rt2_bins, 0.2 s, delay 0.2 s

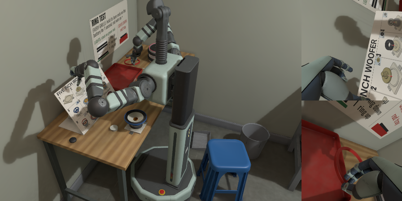R 448 -343 111, 1 0 -100, 71 -71 0, 2, tips 13 32 104, 20 47 105, 5 46 105, -8 36 47. L 460 273 308, 40 6 -91, -79 52 -32, 45, tips 13 0 104, 13 -78 105, 5 -37 63, -8 -34 55. Base. Camera -474 1152 1089, 36 -71 -61, -89 -46 1

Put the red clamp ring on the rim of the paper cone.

0 128 129 128 128 128 128 255 127 127 128 128 128 128 128 128 128 128 128 128 128 129 128 128 128 128 115 128 128 128 128 128 128 128 128 128 128 128 128 115 162 124
